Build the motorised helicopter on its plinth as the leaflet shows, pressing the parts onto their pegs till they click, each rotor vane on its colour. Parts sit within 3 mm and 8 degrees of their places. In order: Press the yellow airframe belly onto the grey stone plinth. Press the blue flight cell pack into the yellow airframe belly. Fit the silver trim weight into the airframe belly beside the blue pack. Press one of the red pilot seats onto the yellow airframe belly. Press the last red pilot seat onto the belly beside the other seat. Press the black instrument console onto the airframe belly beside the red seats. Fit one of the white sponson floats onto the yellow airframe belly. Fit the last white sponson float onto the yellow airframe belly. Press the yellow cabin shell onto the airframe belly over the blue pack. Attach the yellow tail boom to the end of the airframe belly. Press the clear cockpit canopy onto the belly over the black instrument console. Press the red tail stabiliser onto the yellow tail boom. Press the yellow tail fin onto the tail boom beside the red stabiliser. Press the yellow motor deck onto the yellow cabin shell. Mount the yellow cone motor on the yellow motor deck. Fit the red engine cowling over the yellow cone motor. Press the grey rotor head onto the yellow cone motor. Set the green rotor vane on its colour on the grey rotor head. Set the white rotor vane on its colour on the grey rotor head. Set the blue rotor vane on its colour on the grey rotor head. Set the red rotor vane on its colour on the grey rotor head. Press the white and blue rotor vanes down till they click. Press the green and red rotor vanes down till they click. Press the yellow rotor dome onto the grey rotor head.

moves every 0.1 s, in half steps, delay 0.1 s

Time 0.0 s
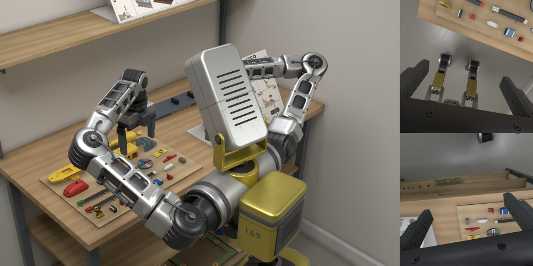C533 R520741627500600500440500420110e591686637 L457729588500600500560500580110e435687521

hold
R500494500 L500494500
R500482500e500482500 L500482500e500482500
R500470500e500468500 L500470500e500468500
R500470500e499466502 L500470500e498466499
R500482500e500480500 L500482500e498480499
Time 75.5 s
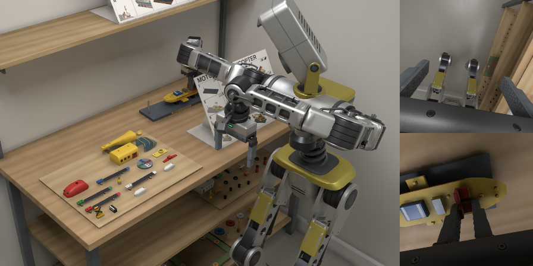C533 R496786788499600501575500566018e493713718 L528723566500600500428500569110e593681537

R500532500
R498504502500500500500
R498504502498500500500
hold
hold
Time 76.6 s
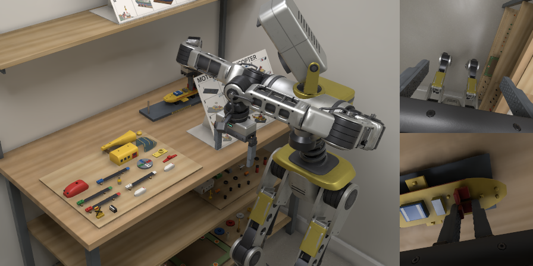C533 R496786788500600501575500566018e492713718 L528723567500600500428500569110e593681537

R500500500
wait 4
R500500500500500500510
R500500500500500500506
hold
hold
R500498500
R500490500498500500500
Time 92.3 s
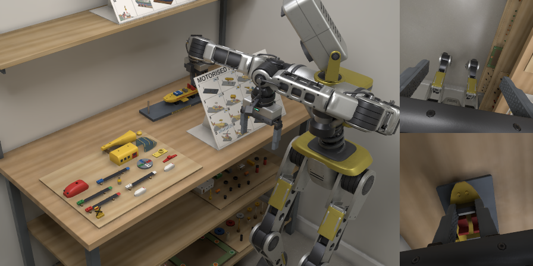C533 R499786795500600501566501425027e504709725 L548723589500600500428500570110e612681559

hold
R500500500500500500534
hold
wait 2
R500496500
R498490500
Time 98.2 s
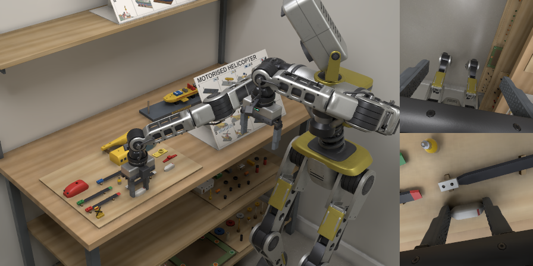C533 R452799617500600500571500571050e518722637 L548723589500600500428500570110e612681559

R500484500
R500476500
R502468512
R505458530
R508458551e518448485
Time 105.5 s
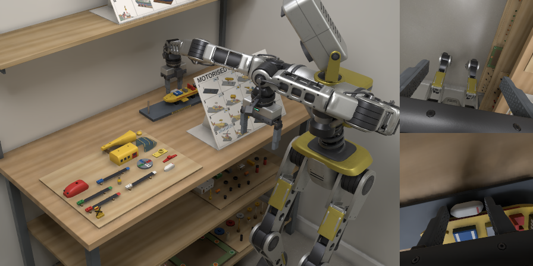C533 R475788787500600500575500566056e503710725 L548723589500600500428500570110e612681559

R493456479
R487470460
R479486436
R474496417500498500500
R473500397500496500500
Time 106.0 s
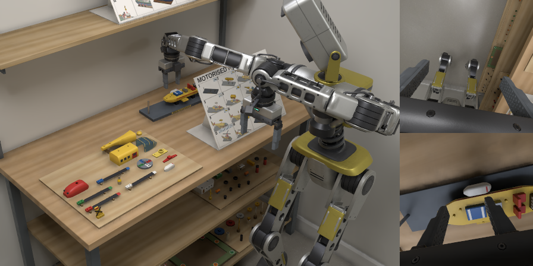C533 R471779777499600500575501566056e499703711 L548723589500600500428500570110e612681559

R472500381
R475502374500496500500
R480506376
R486508377500498498500
R490508376500496498500
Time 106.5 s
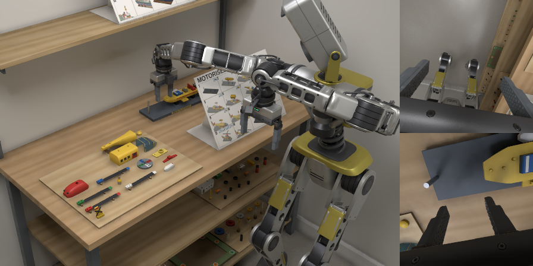C533 R465779748499600500573501569056e497698688 L548723589500600500428500570110e612681559

R494508375
R498508375498496500500
R502508376
R506506375500498500500
R512508376500496498500
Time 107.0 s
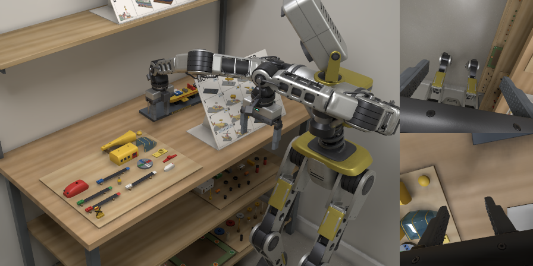C533 R464782712499600500571501571056e506695658 L548723589500600500428500570110e612681559

R516508376
R522508377500496500500
R526508376
R531512377498496500500
R533518381
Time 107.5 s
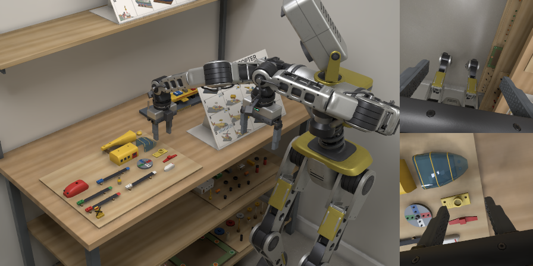C533 R469784682499600501569500573056e519695641 L548723589500600500428500570110e612681559

R532520398500498498500
R529520416500498498500
R523526440
R516530459
R507520479500498500500
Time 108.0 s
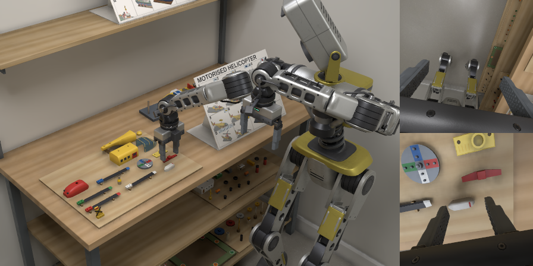C533 R477789657500600500567500574056e533698628 L548723589500600500428500570110e612681559

R501506494
R500500500
hold
R500502500500500500505
R495508497500502500500
R495516493500504500500
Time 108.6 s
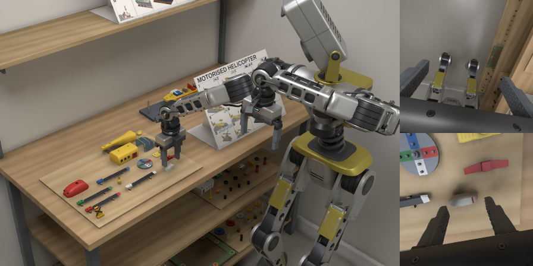C533 R478792654500600500566500575056e534700627 L548723589500600500428500570110e612681559

R495524495
R498528498e488512504
R500524500
R500516500
R500508500
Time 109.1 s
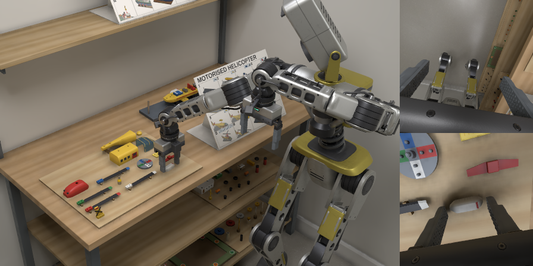C533 R477798653500600500568500573061e532703628 L548723589500600500428500570110e612681559

hold
hold
R500500500500500500460
R500500500500500500460
R500500500500500500460
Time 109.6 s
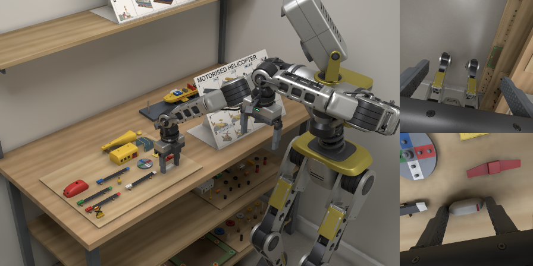C533 R477799653500600500568500574050e532704628 L548723589500600500428500570110e612681559

R500500500500500500490
R500496500500500500490
R500484500500500500490
R499470504
R495460521
R488458540
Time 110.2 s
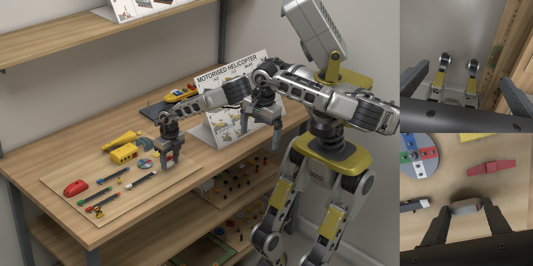C533 R477794654500600500568500574050e533702628 L548723589500600500428500570110e612681559

R484466565500502500500
R479472584
R479476605500504500500
R479478619500504500500
R484484626500504500500e436486567
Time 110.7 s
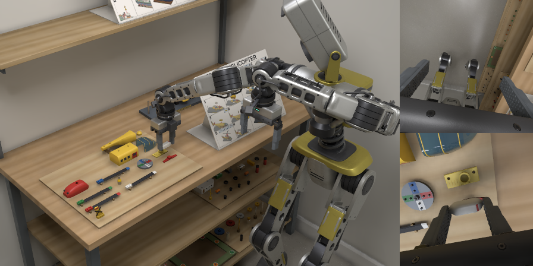C533 R471785679499600500570500572050e521696638 L548723589500600500428500570110e612681559

R488490626e439488573
R494492625500502500500
R500492624500504500500
R506494623
R512494622502504500500
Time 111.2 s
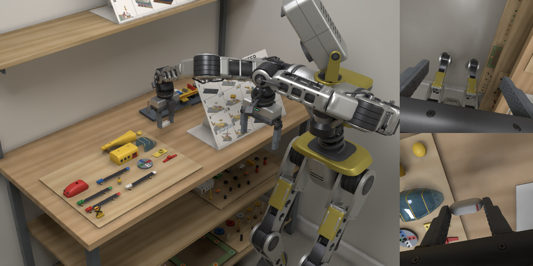C533 R470783709500600499571501570050e508694655 L548723589500600500428500570110e612681559

R518494621
R524492622500504502500
R530492621
R534494620500502500500
R540494619502504500500
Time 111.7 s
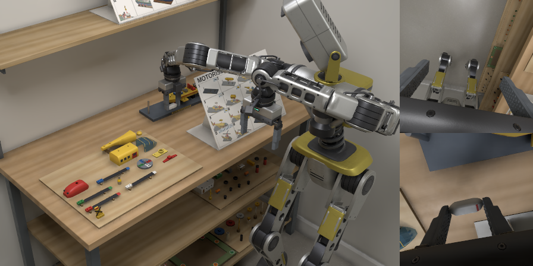C533 R477781744500600499573501568050e499695683 L548723589500600500428500570110e612681559

R545494614502504500500
R542496598
R537502579500502500500
R528512558
R521522539
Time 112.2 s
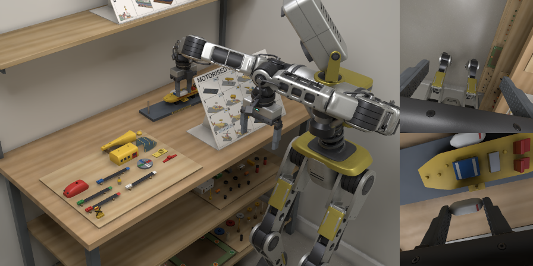C533 R487781767500600500575500566050e498698700 L548723589500600500428500570110e612681559

R509532519
R503532506
R500520500
hold
hold
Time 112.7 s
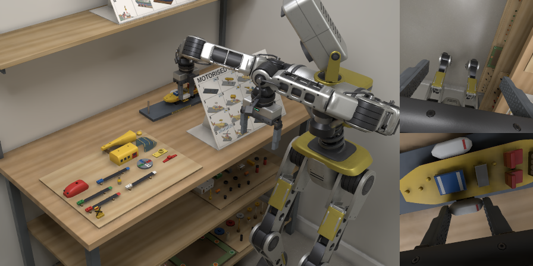C533 R489787771500600500575500566050e498701707 L548723589500600500428500570110e612681559

hold
R498500502
R499502504502500500500
R499506504
R498510500
R500512500
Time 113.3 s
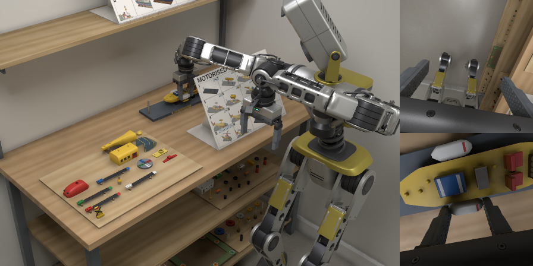C533 R488788772500600501575500566050e498701707 L548723589500600500428500570110e612681559

R500512500
R500512500
R500512500
R500514500
R500520500
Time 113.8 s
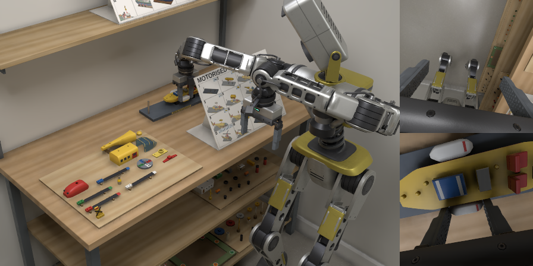C533 R488790772500600501575499566050e498702708 L548723588500600500428500570110e612681559

R500524500
R498502502500500500500
R498502500
hold
hold
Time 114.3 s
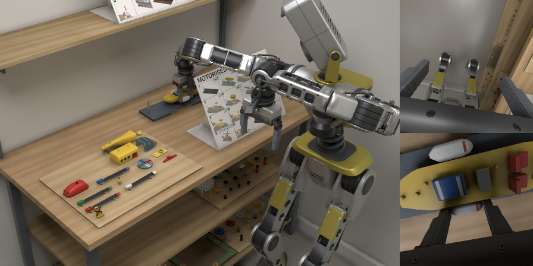C533 R488790772500600501575499566050e498702707 L548723589500600500428500570110e612681559

hold
hold
R500502500498500500518
hold
hold
hold
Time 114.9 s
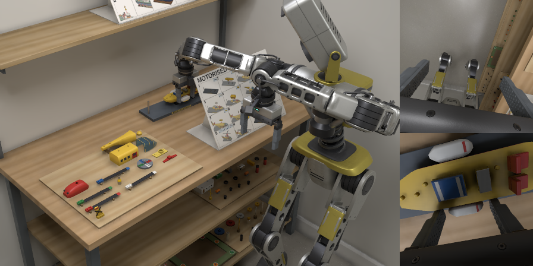C533 R488791772500600501575500566068e498702708 L548723589500600500428500570110e612681559

hold
R500496500
R500486500
R500474500
R500464500
R494464491500504500500
R486468476500510500500
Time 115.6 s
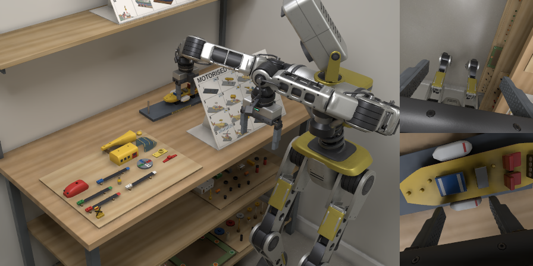C533 R488785772500600501575500566068e498700705 L548723589500600500428500570110e612681559

R476478455500518500500
R468490438500526500500
R457498420500534500500
R446500405500540500500
R442502396500544500500
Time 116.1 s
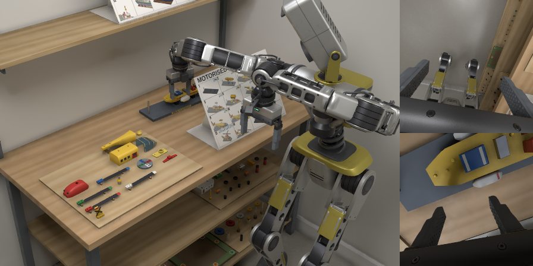C533 R480781756500600501588500547068e497698689 L548723589500600500428500570110e612681559

R442502392498544500500
R442502394498544500500
R440502394500546500500
R440502394500546500500
R442500394498544500500
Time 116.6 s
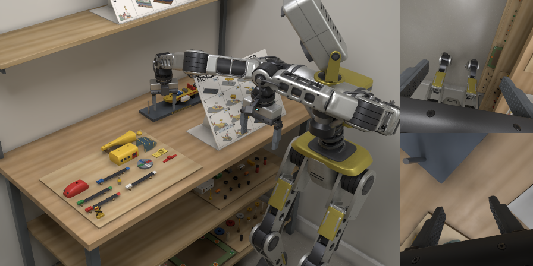C533 R464781727500600501600500508068e500701668 L548723589500600500428500570110e612681559

R442500394498544500500
R440502394500546500500
R442502394500546500500
R442502394498546500500
R442500394498546502500
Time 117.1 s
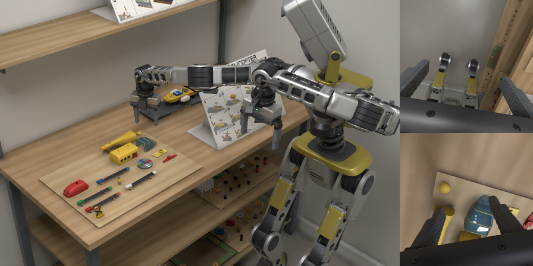C533 R448782699500600501595500467068e504707657 L548723589500600500428500570110e612681559

R440500396498544502500
R446500405498540500500
R455502420498536500500
R466510439500528500500
R475520456500520502500
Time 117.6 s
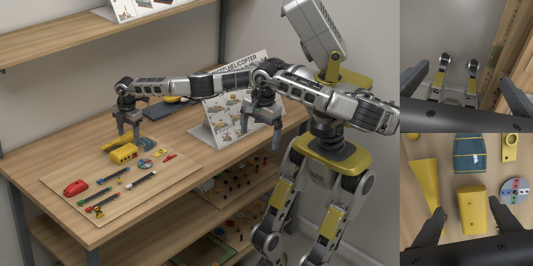C533 R435782674500600500577500436068e503714657 L548723589500600500428500570110e612681559

R486522476498512502500
R494518491
R498510498
R498504500500500500500
hold
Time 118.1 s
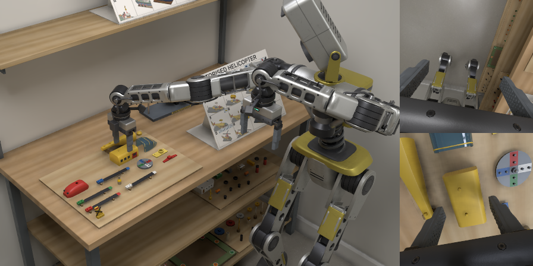C533 R432786669500600500572500431068e502717659 L548723589500600500428500570110e612681559

hold
R500504502
R502524502
R502546502
R502548500
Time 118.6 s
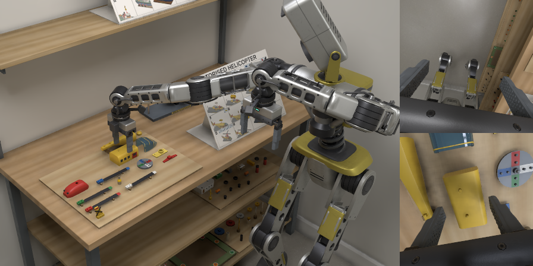C533 R432790670500600500572500431068e502720659 L548723589500600500428500570110e612681559

R502536500
R500518500
hold
hold
hold
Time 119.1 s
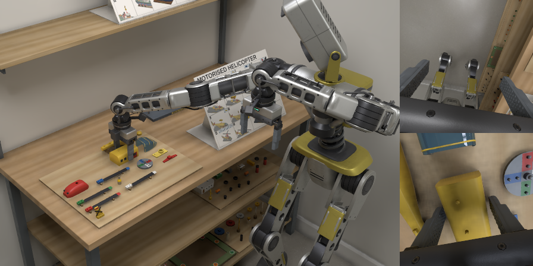C533 R432796670500600500572500430068e502723660 L548723589500600500428500570110e612681559

R500498498500500500460
R500498498500500500460
R500500500500500500460
R500500500500500500490
R500496500500500500490
R500488500500500500490
R500474500
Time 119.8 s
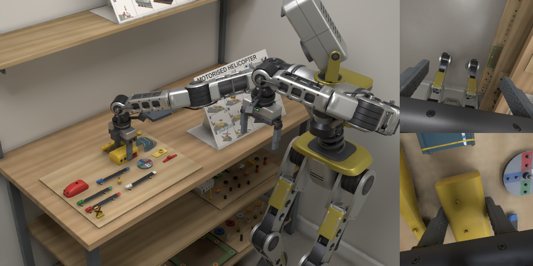C533 R432796670500600500572500430055e502723660 L548723589500600500428500570110e612681559

R502464500
R502454500
R500446500
R504446510
R512456524
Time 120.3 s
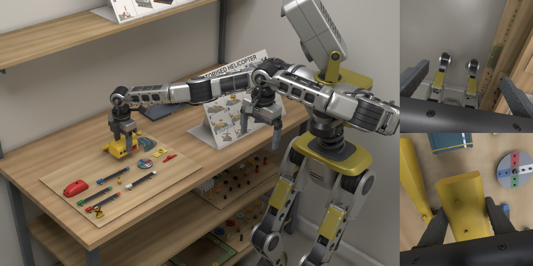C533 R432784670500600500572500430055e503715658 L548723589500600500428500570110e612681559

R522472545
R529484566
R539492587502502498500e502472502
R545494602
R551494611500504500500
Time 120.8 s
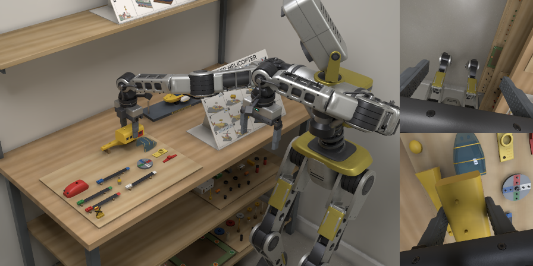C533 R439779684500600500572500430055e504709656 L548723589500600500428500570110e612681559

R553494615
R551494615
R551494615502502500500
R551494615502504500500
R551494615
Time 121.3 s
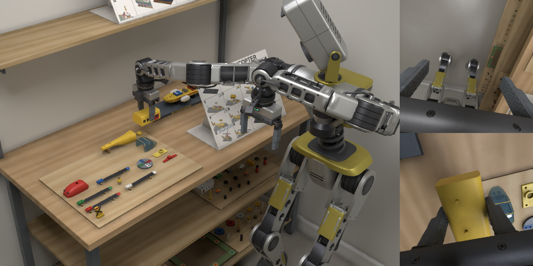C533 R454777717500600500570500428055e500704666 L548723589500600500428500570110e612681559

R551492615500502500500
R553494615500502500500
R553494613500504500500
R551494613
R551494613500502500500
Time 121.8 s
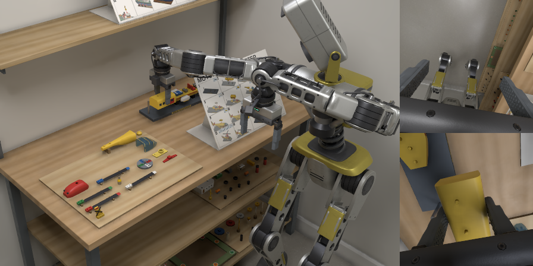C533 R466776745500600500568500427055e497702682 L548723589500600500428500570110e612681559

R551496615500502500500
R548500606
R541500591502502500500
R531506568502502500500
R522516547
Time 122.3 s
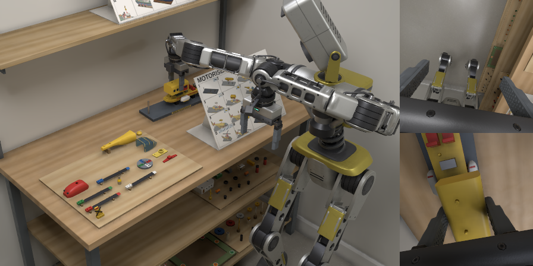C533 R480775775500600500567500425055e498705708 L548723589500600500428500570110e612681559

R513524530
R504524513
R500518502
hold
R500502500500502500500
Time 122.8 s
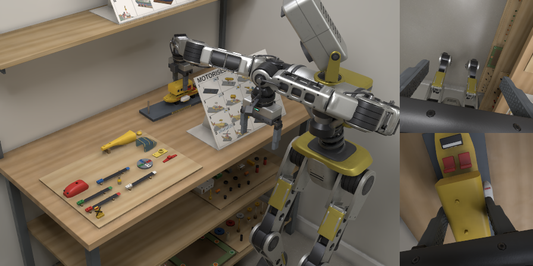C533 R482780780500600500566500425055e499707712 L548723589500600500428500570110e612681559

hold
hold
hold
R502502500502500500500
R502504500
R500508498
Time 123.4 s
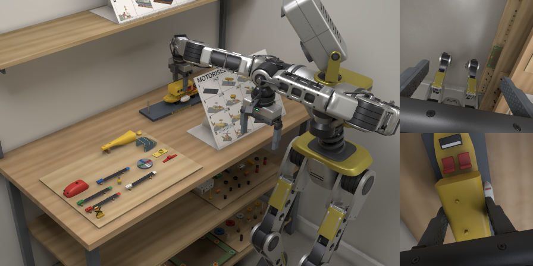C533 R482781780500600501566500425055e499707712 L548723589500600500428500570110e612681559

R500510498
R500512500
R500510500
R500510500
R500514500
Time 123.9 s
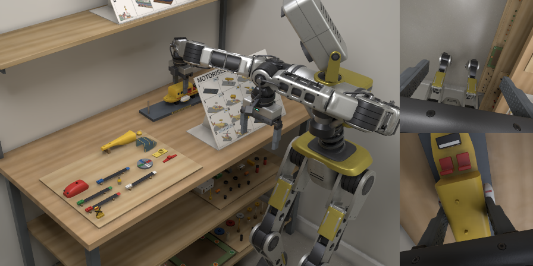C533 R482783780500600501566501425055e499708712 L548723589500600500428500570110e612681559

R500518500500500500500
R500522500
R500528500
R498502502
hold
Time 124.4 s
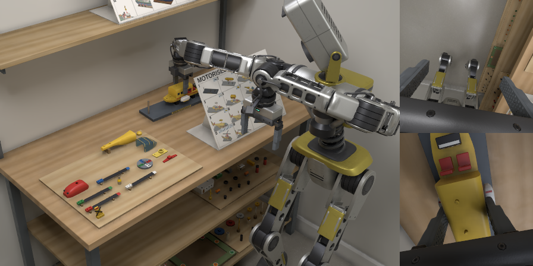C533 R482784780500600501566501425055e499708713 L549723588500600500428500570110e612681559

hold
hold
hold
hold
R500500500
hold
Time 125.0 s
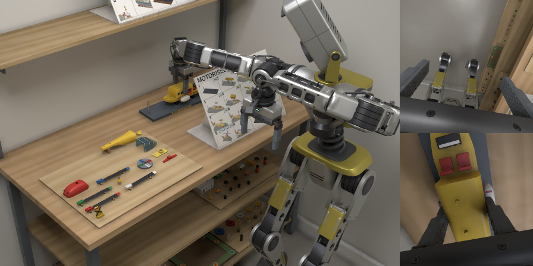C533 R482784780500600501566501425055e499708712 L548723589500600500428500570110e612681559

hold
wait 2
R500500500500500500510
R500500500500500500507
hold
hold
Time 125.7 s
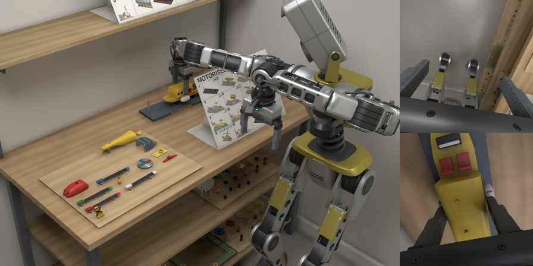C533 R482784780500600501566501425062e499708712 L548723589500600500428500570110e612681559

R500494500
R500482500
R500464500
R500444500
R494442491
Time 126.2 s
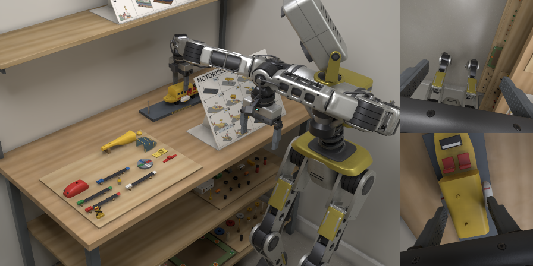C533 R482778780500600501566501425062e499707711 L548723589500600500428500570110e612681559

R486456476
R473474456500498500500
R461490437
R450500419500498500500
R441508402500498498500
